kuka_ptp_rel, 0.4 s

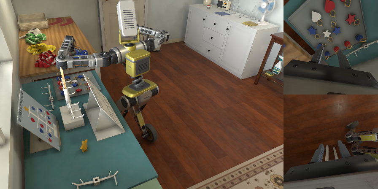R joints 79 75 -68 117 94 -107 -34, 351 -345 170, -9 -5 -99, -97 25 7, 45. L joints 102 74 -89 114 -88 102 70, 388 357 200, 5 10 -99, -52 85 6, 46. Torso joints 297. Base. Camera -1203 947 1026, 61 -54 -58, -65 -76 2

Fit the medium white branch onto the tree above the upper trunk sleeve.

R: PTP_REL {A1 -0.01, A2 -0.03, A3 -0.01, A4 -0.05, A5 -0.02, A6 0.00, A7 -0.02}
L: PTP_REL {A1 -5.29, A2 4.99, A3 -2.67, A4 -12.33, A5 -5.09, A6 3.17, A7 -29.62}
